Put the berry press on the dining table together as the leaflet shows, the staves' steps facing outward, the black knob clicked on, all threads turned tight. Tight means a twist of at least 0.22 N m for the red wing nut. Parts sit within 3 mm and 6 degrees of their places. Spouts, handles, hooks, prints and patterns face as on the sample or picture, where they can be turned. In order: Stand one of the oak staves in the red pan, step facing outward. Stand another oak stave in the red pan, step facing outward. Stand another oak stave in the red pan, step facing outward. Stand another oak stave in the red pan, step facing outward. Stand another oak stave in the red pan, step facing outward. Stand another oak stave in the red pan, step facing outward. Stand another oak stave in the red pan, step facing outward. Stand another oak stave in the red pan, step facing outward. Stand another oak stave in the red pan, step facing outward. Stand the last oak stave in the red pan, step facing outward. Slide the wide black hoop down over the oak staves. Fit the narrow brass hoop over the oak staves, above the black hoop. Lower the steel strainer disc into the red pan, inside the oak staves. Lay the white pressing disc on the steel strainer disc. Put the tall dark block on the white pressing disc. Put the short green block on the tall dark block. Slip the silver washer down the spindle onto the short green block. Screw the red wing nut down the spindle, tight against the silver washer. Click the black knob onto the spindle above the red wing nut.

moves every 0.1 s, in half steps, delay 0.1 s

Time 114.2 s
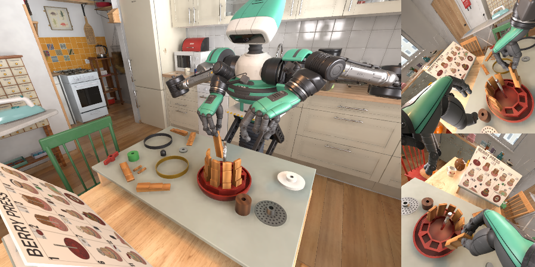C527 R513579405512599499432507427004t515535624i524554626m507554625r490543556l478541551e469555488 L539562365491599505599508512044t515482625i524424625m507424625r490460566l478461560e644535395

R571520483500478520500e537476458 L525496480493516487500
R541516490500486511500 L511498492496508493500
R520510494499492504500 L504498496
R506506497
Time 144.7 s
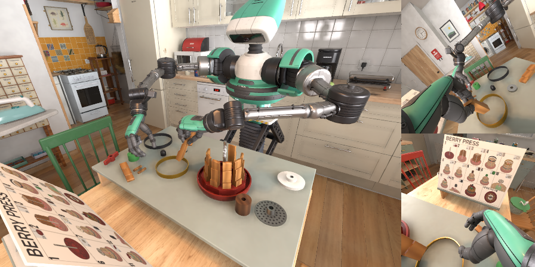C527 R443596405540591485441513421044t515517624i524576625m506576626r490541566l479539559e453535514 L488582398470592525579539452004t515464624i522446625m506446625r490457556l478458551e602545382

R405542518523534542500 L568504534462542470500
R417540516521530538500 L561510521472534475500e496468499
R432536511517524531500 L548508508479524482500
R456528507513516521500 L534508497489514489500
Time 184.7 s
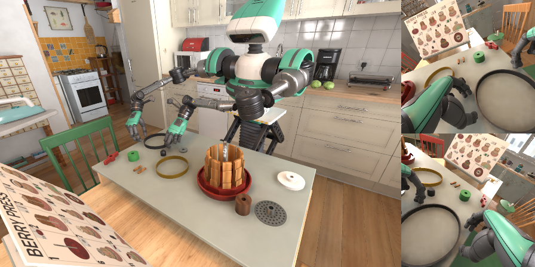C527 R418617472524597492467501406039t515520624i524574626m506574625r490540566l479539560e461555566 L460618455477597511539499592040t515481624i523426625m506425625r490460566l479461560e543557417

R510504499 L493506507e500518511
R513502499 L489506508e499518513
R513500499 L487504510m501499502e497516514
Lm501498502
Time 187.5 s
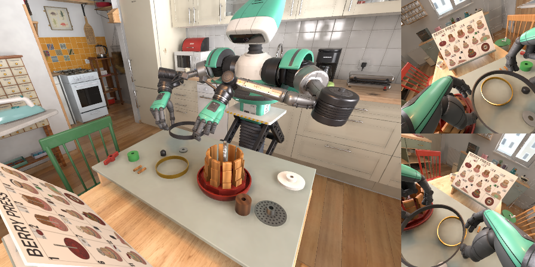C527 R466580429522597489454500411035t513523624i523574625m506571625r491541561l479540556e454557540 L500582409478597514551499586040t514481624i524426625m506425626r490460566l479461560e596548383

R581456431500506500500t503499500r500500502l500500501 L568456426500506500500
R581462431499506499500i501500500 L568462424500506500500
R582470429499506499500m500501500e517484401 L568470424500506500500
R583480428499506499500l501500501 L569480422500506500500
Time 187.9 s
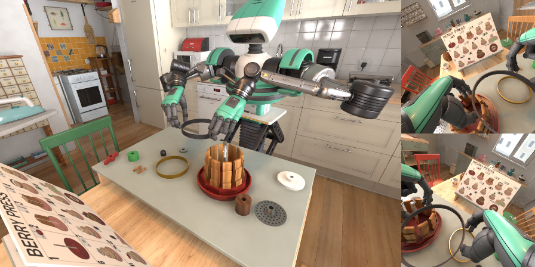C527 R481572415522597488450501413036t513522624i523575625m506571625r491541563l478540557e455557520 L515574393479597514555499583040t515480624i524426625m506425626r490460566l479461560e617544384

R583490428500506500500 L571488424501506501500
R575502436500504500500 L562502432501506501500
R562514446500502500500 L549514445
R542528463499502499500 L533528465500502500500
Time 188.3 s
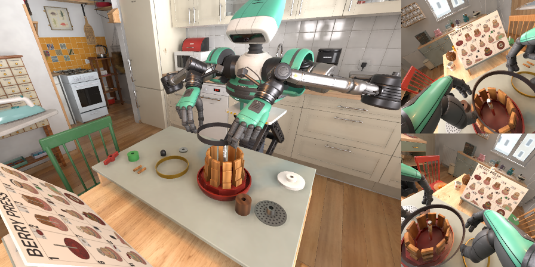C527 R495572402521597488447501415037t513522624i523575625m506572625r491541564l479540558e460554502 L528574378480597516559499581040t515480624i524426625m506425626r490460566l479461560e636540390

R527538479 L517536480500502500500
R514538492 L506538494
R508534497 L500534500
R506524500 L497524503
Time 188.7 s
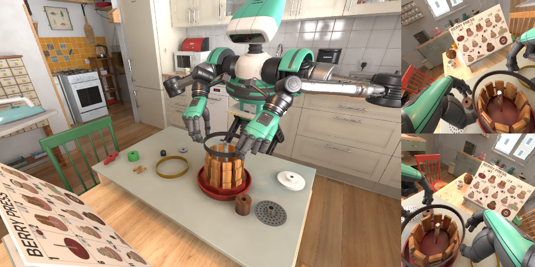C527 R499579398522597487446501416037t513522624i523575625m506572625r491541564l479540558e464557497 L532581374480597516560499580040t515480624i524426625m506425626r490460566l479461560e642540393

R506514500 L496514504t507498500
R504506499
R504502499 L497500506
hold
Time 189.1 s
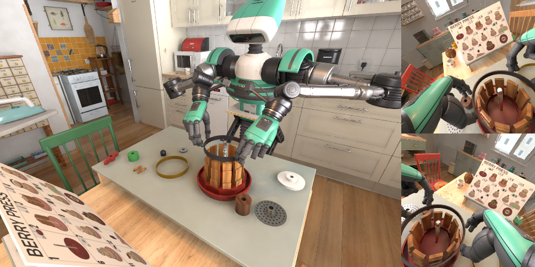C527 R499582398522597487446501416037t513522624i523575625m506572625r491541564l479540558e464559498 L532584374480597516560499580040t515481624i524426625m506425626r490460566l479461560e642541394

hold
hold
R506504497e499496499 L496504501
R504512496 L494510500501500499500
R503524494500500497500 L493522499
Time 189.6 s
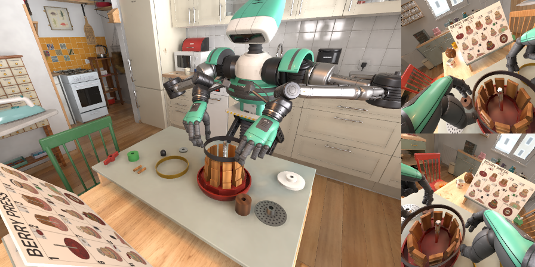C527 R499583397522597487446501416037t513522624i523575625m506572625r491541564l479540558e464559498 L532585374480597516560499580040t515481625i524426625m506425626r490460566l479461560e642541394

R501532493 L493530499501500499500t507498499
R503532494 L494532500
R506526497 L497524503
R506516500 L499514504
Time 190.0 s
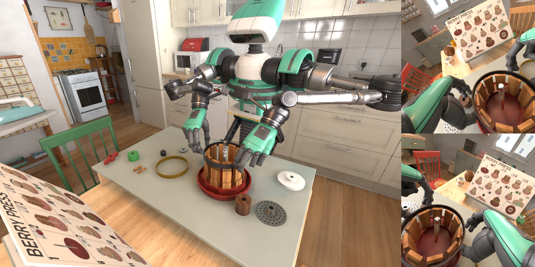C527 R499589396522597487445502416037t513522624i523575625m506572625r491541564l479540558e464561498 L532591373482597516560498580040t515481624i524426625m506425626r490460566l479461560e641542393

R506506500 L497506506t507497500
L496500504
hold
hold
R504500499 L496500504
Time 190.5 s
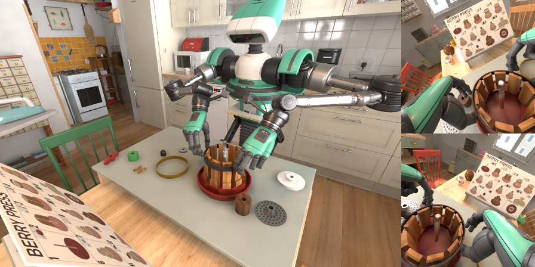C527 R499591397522597487445502416037t513522624i523575625m506572625r491541564l479540558e464563499 L532593373482597516560498580040t515481624i524426625m506425626r490460566l479461560e641543393

R504502499 L496502504
R504506499 L496506504t506497501
R504510499500498497500 L496508504
R506510500 L497508503
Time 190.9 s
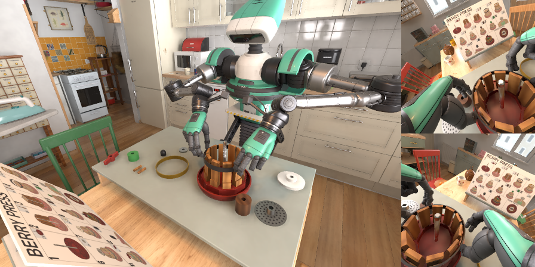C527 R499592397523597487445502416037t513522624i523575625m506572625r491541564l479540558e465563499 L532594373482597516560498580040t515481625i524426625m506425626r490460566l479461560e641543393

L497504503
R507500499
L496498504
Lt506498499
R504498499
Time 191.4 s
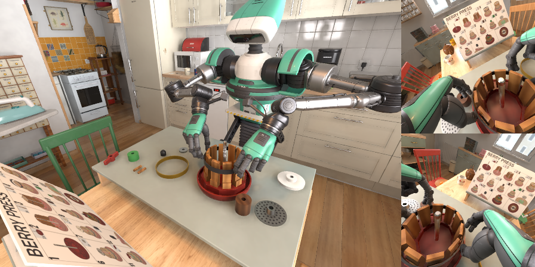C527 R499594397523596488446502416037t513522624i523575625m506572625r491541564l479540558e465564499 L532595373482597516560498580040t515481625i524426625m506425626r490460566l479461560e641543393

hold
hold
R506506500 L496504504
R506514500 L496514504
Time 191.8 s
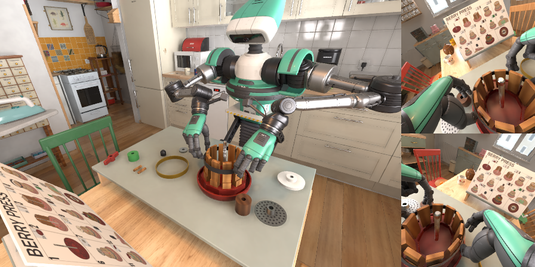C527 R499594397523596488446502416037t513522624i523575625m506572625r491541564l479540558e465564499 L532595373482597516560498580040t515481624i524426625m506425626r490460566l479461560e641543393

R504526499 L496524504
R504532499 L494530503500498500500
R506534500 L496532504t506497500
R506528500 L496526504
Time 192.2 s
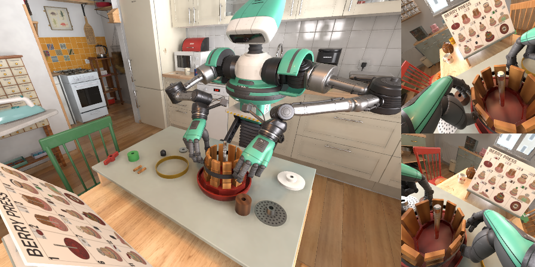C527 R499600397523596488446503416037t513522624i523575625m506572625r491541564l479540558e465566500 L532601373482597516560498580040t515481624i524426625m506425626r490460566l479461560e640544393

R507518499 L496516504
R506510497 L496510504
Re499496499
hold
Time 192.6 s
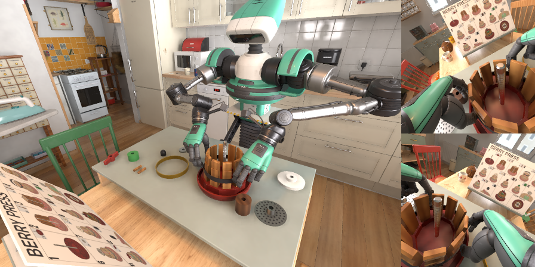C527 R499604397523596488446502416037t513522624i523575625m506572625r491541564l479540558e466568501 L532605373482597516559498580040t515481624i524426625m506425626r490460566l479461560e640545393

L496498504
R506500500499500499500
hold
Lt507497500
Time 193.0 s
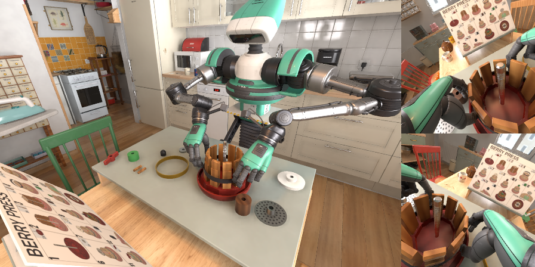C527 R499604397523596487445502416037t513522624i523575625m506572625r491541564l479540558e465568501 L532605373482597516559498580040t515481624i524426625m506425626r490460566l479461560e640545393

R504498499 L497498503
R500496500 L500494500
R493492504500498500500 L501486496
R473488510500496500500 L506464492
R451490516500494500500 L508442492t504498499
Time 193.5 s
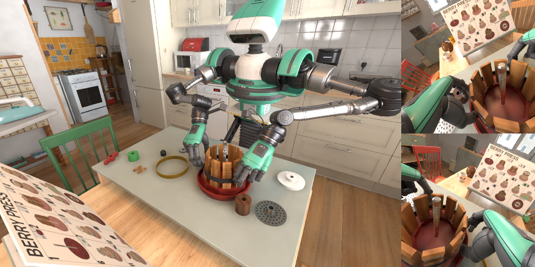C527 R498603397524596487446502416037t514522624i523575625m506572625r491541564l479540558e465567502 L532604372482597516559498580039t517480625i524426625m506425626r490460566l479461560e640545393

R425498524500488500500t500498501m500502500r499500502l500500502 L508414492t499500500
R405508530499484501500 L504394496t495502500
R388520533500480503500 L501380499t494503501
R380528533500478503500t500499500r500499501l500499500e477486557 L496384504503500500500t496502500e487480490
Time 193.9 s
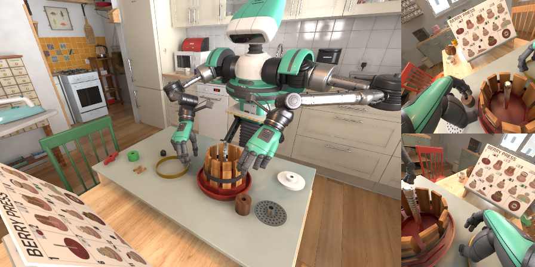C527 R484603401524596489453502412039t515520624i524575625m506574625r490541565l479540559e461566510 L534588370481597516559498581038t519479624i524426625m506425626r490460566l479461560e642541394

R377530533499478501500 L480406514508498500500e470482482
R380530533499478501500 L463438525516494501500e455494475
R391528530499480501500 L442480541523488503500
R407524525499482501500 L426514557527486501500
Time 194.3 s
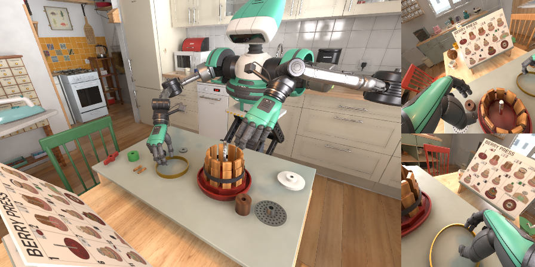C527 R460609409525597493467501406040t515519625i524575625m506574625r490540566l479539559e457564520 L530568373481596521558494582040t515481624i524426625m506425626r490460566l479461560e637538391

R434516518500488503500 L417536569528484500500
R460510511500492503500 L415546576528482497500
R482504504 L417550583523480494500
R492502503500498500500 L421552588517478492500e393520486
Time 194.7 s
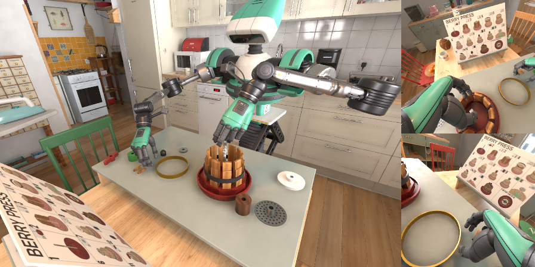C527 R445612413524597495476501403040t515519625i524575625m506574625r490540566l479539559e457564521 L514574387477590537548477585040t515481624i524426625m506425626r490460566l479461560e620543384

L426558588508476489500e387518494
L432562585499472487500e384520503
L441570574487466487500e383524513
L451572555476460490500e383520524
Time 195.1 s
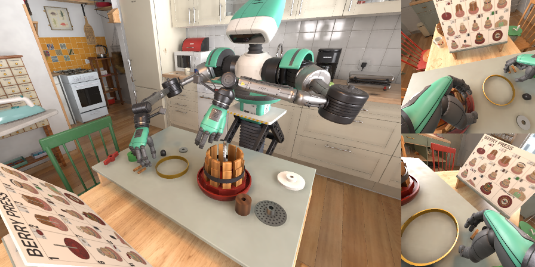C527 R444613413525597495477501403040t515519625i524575625m506574625r490540566l479539559e457564521 L498586405478589539531468590040t515481624i524426625m506425626r490460566l479461560e597547383

R500498500 L465574530467460493500
L477574508462462496500
L489572494466472500500
L494564489475482503500
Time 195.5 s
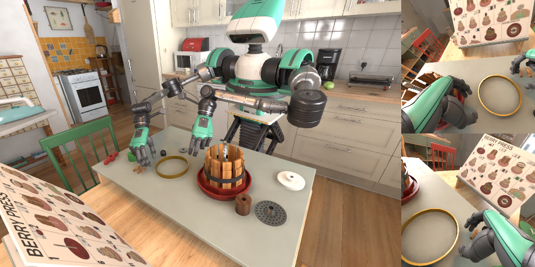C527 R444613413525597495477501403040t515519625i524575625m506574625r490540566l479539559e457564521 L490601411476596513503487599040t515481624i524426625m506425626r490460566l479461560e576552388

L499550490487490501500
L500534494
L501520499
L500510500
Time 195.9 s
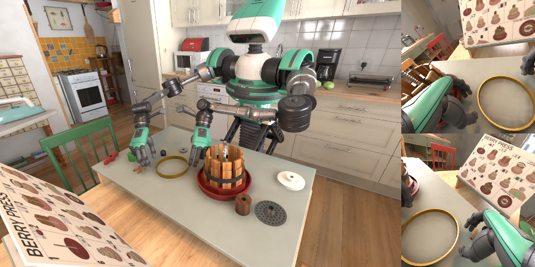C527 R444613413525597495477501403040t515519625i524575625m506574625r490540566l479539559e457564521 L489612409475597500494499600040t515481624i524426625m506425626r490460566l479461560e572557391

L500502500
hold
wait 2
R501508501 L500508500
R504516501 L499518499499500501500e496498501
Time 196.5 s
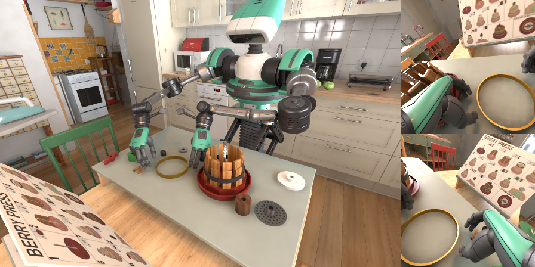C527 R444613413525597495477501403040t515519625i524575625m506574625r490540566l479539559e457564521 L489614409475597500494499600040t515481624i524426625m506425626r490460566l479461560e572558391

R506520503 L499522499e497502503
R506518503 L499518499
R504518501 L499518501
R506518500 L496518501
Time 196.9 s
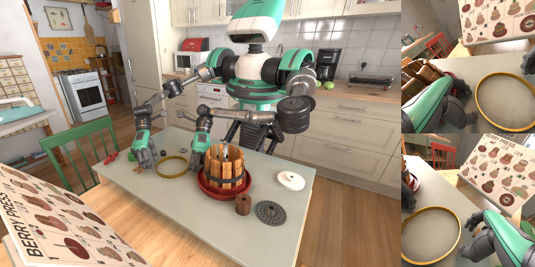C527 R445616413525597495477501403040t515519625i524575625m506574625r490540566l479539559e457565521 L489617408474597499494499600040t515481624i524426625m506425626r490460566l479461560e572558392

R508512500 L493512501
R510504499 L489508503
R513502499 L486508503
R513502499 L484508504
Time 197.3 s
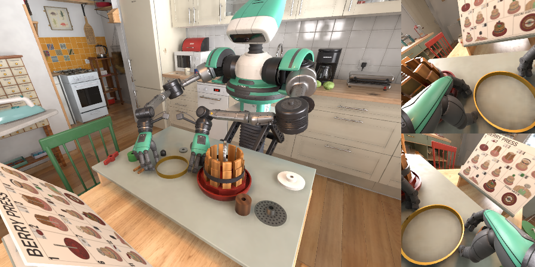C527 R447618413524597495477500403040t515519625i524575625m506574625r490540566l479539559e458566521 L488619408474597498494500600040t515481624i524426625m506427624r490460566l479461560e571559393

hold
Rm500501500 L494506503m500498502
Lm500497502
Rt502500500i501499500m500501501
Lm501497503
R504498499 L496502501t502500501i500499500m501496503
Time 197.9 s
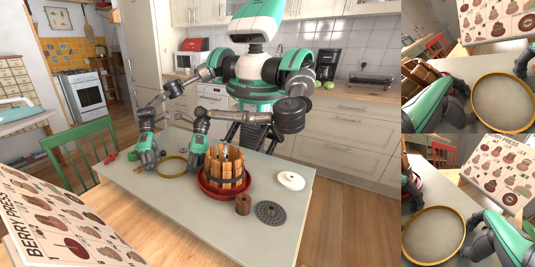C527 R448618413524597495477500403040t514519624i523575625m506574625r490540566l479539559e458567522 L486619409475597498494500600039t514481624i524426625m506427624r490460566l479461560e569559394

R504492499 L496496501t503500501
R504480499t502500500m501501500 L494484500t503500500
R504462499499502499500t503500500 L497468497501502501500t504499500
R510442499499504499500m500500499 L503444494501506501500i500501500m500500499e510470484
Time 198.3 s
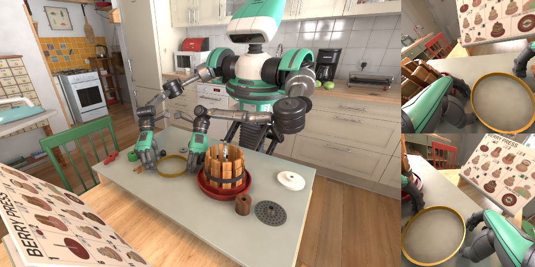C527 R448616413524597495476501403041t514519624i524575625m507575626r490540566l479539559e458566522 L486617409475597499494500600042t513481625i523425626m507424627r490460566l479461560e570559393

R516424501500508500500 L508424492500510500500m499502499
R521408501500512500500i501498500 L511408486499512501500t505499500i501501500m499502499
R524398501500514500500e486458508 L514398483499516501500
R524396501500516500500 L516394482501518501500m500501499
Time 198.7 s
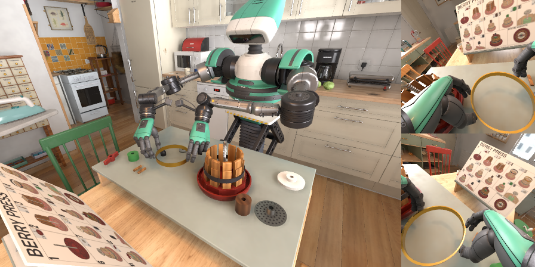C527 R450601414524597493469500405041t514519624i524575625m506575625r490540566l479539559e455562524 L488602406475597500501500600041t513481625i523425626m506425626r490460566l479461560e573553390

R527396501500516500500t503501500 L517394480501518501500t505499499i500501499e537446480
R534402500500516497500t503501500 L521402479500518500500t505499500
R541408496500516497500 L528410475500518500500i500502500
R555428490500518500500t503501500 L540428469500518500500t505498500
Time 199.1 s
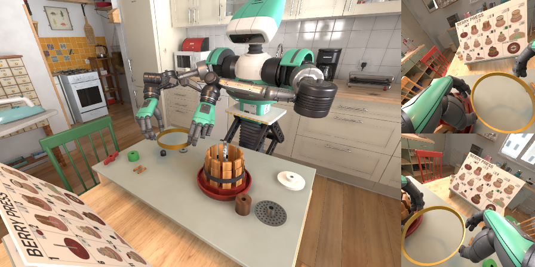C527 R455581414523597490458501409041t515519624i524575625m506575625r490540566l479539559e453554524 L492582402475597504514500599041t514482624i524425625m506426625r490460566l479461560e581543385

R568444483500518500500 L554444463500518500500t502495500i500501500m500502500
R585464477500516500500i500498500 L568464458500518500500t502491498i500503499m500504499r500499498l500499498
R596478472500516500500e508486452 L581478453501518501500t502490498m500504499r500500497l501500497
R605490469500516500500t503501500 L588490449501518501500t502494499i500503500m500502500l501499497
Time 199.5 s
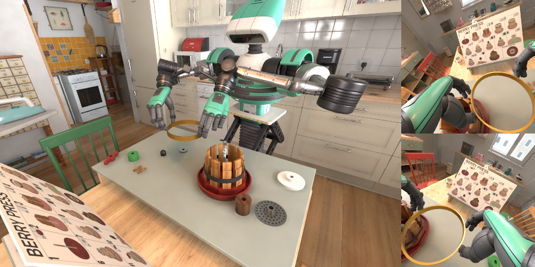C527 R469571410521597487447500415041t515519624i524575626m506575625r490540566l479539559e453550519 L504573394476597507526500596037t513478624i524425625m506429625r490460565l478461559e597539382

R607492469499516499500 L590494449500518500500t502497500r500500497l501499497
R607496469499516499500 L589500450500518500500t502499500r500500497l500500498
R602500469499516499500 L586502453500516500500t502500501i500502500r500499498l500500498
R590510472500514500500t502501500 L575508459500514500500t503501501m500499500
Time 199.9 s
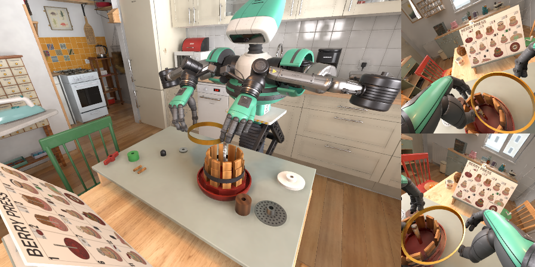C527 R489571404520597484437500422041t516519624i524574626m506575625r490540566l479539559e457549506 L522572384476597510538499593034t513476623i523426625m506430625r490460561l479460555e623539385

R574518477500510500500e528498446 L558518467500512500500r499499501l500500501
R548530486500506500500 L537530480500508500500i500501500
R527536493499504499500 L520538492500506500500t503500500r500500502l500500502
R511538497 L507538499
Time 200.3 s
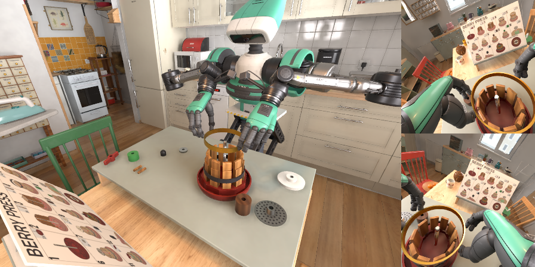C527 R502576400518597483432500427041t516519624i524574626m506575625r490540566l479539559e462549495 L533577378477597512544499590036t512478624i523426625m506429625r490459562l479460556e640539392

R507532499t501501500i500498499 L500534500l500500501
R504522499 L499522501t502500500r500500501
R504512499t501502500 L499514504l500500501
R503504500 L499506504t503500500
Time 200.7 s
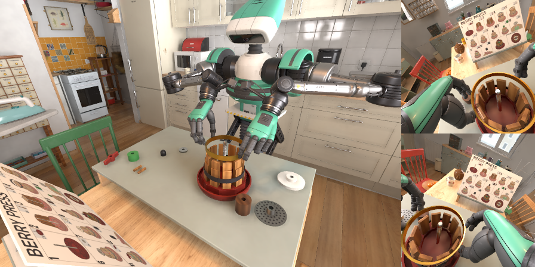C527 R502582400518597483431500427041t515519624i523574625m506575625r490540566l479539559e463553495 L534583377478597512545499589036t512478624i523426625m506429625r490459563l478460557e642540393

Lr500500501
hold
hold
R501504499i501498500 L497502503499500499500m500499500
R500508500497500497500 L494504503497500497500
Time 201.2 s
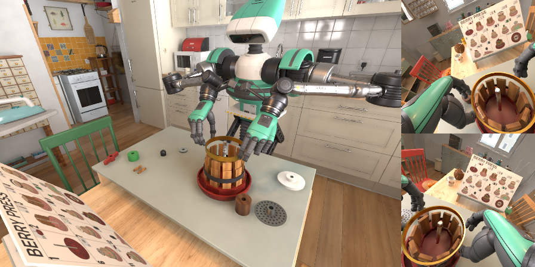C527 R502583400518597483431500427040t515519624i524574625m506575625r490540566l479539559e463553496 L534584377478597512545499589036t513479624i523426625m506429625r490459564l478460558e642540393

R500510500496500496500 L494504503497500497500
R500508500496498496500 L494502503497500497500
R500504500i500497500
L497500503
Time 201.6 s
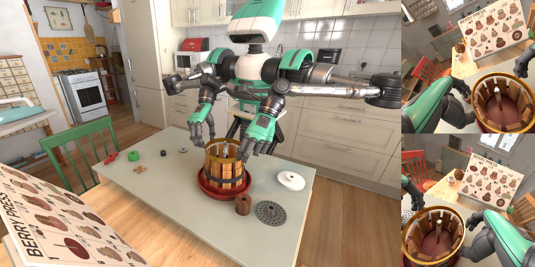C527 R502585400520596481431500427040t515520624i524575625m506575625r490540566l479539559e463555497 L533585377480597510545500589037t512479624i523426625m506428625r490459564l478460558e640540392

hold
R504498499t501501500
hold
L499498504
hold
R503500500 L499500504
R501502499i500498500 L499502501499500501500
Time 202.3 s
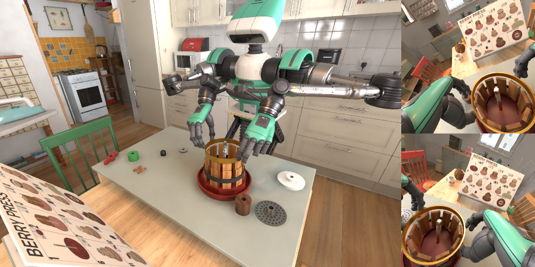C527 R502585400521596481431500427040t515519624i524574625m506575625r490540566l479539559e462555498 L533585377480597510545500589037t512479624i523426625m506428625r490459564l478460558e640540392

R503506497 L497506503
R503508497497500500500 L497510503
R503506500 L497508503
R503504500 L497506503
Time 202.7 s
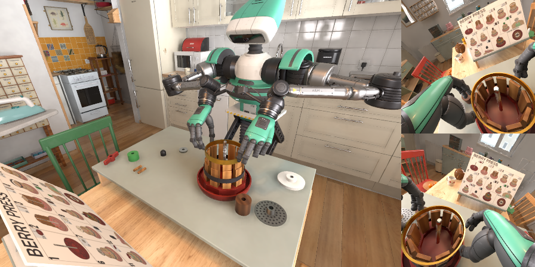C527 R502587399520596481431500427040t515519624i523574626m506575625r490540566l479539559e463556498 L533587377480597509545501589037t512479624i523426625m506428625r490459564l478460558e640541392

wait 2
Rt502500500
hold
R503498500
hold
Ri501498499
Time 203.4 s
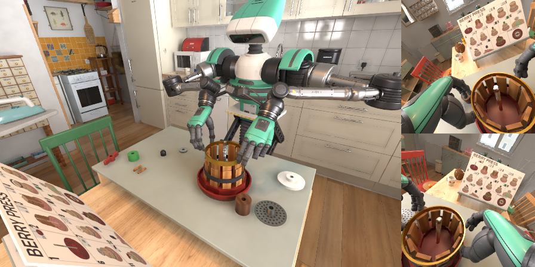C527 R502588400520596480431499427040t515519624i523574626m506575625r490540566l479539559e463556498 L533588377480597509545501589037t512479624i523426625m506428625r490459564l478460558e640541392

R504504499 L500506503t503500500
R504510499 L500512503
R504518499 L500520503
R501520499e500502500 L497520503
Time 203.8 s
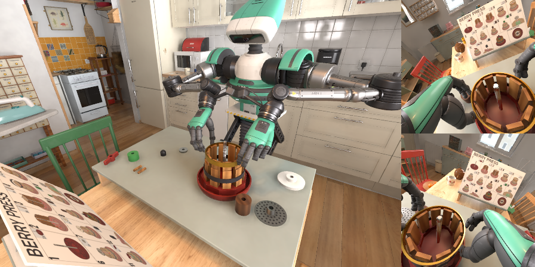C527 R502589400520596480431499427041t515519624i524574625m506575625r490540566l479539559e463557498 L533589377480597509545501589037t512479624i523426625m506428625r490459564l478460558e640541393

R501516499t501501500i501499500 L497516503
R501506499 L497508503
R503502500
L497500503
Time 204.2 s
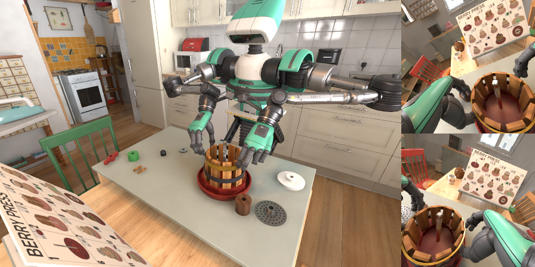C527 R502593399520596480431499427040t515519624i524574625m506575625r490540566l479539559e463558499 L533593377480597509545501589037t512479624i523426625m506428625r490459564l478460558e640542392

Ri500499500
hold
hold
R499494501t501498500i500501501m500502501 L503494500i500499500l501501501
R493488507500498500500 L507486499500504500500t503501500m500498500r500500501
